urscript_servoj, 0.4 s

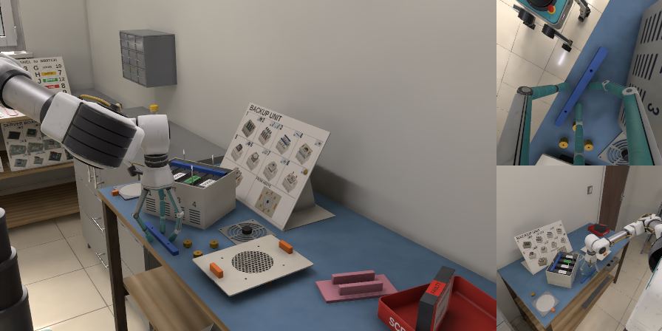R joints 62 65 -92 131 61 -77 68, 402 -258 832, 0 0 -100, 100 2 0, 46, tips 0 -29 199, 25 15 199, -26 14 199. Torso joints 423. Base. Camera -37 -1368 1463, 51 79 -35, 84 -54 1
servoj([1.0751, 1.1427, -1.6070, 2.2847, 1.0711, -1.3472, 1.1875])
rq_move(188)
set_thumb([0.000, -0.029, 0.199])
set_index([0.025, 0.015, 0.199])
set_middle([-0.026, 0.014, 0.199])
set_torso([0.423])
set_base([0.000, 0.000, 0.0000])

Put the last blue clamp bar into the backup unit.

servoj([1.0741, 1.1433, -1.6075, 2.2848, 1.0697, -1.3462, 1.1879])
rq_move(215)
set_thumb([0.000, -0.018, 0.199])
set_index([0.016, 0.010, 0.199])
set_middle([-0.016, 0.009, 0.199])
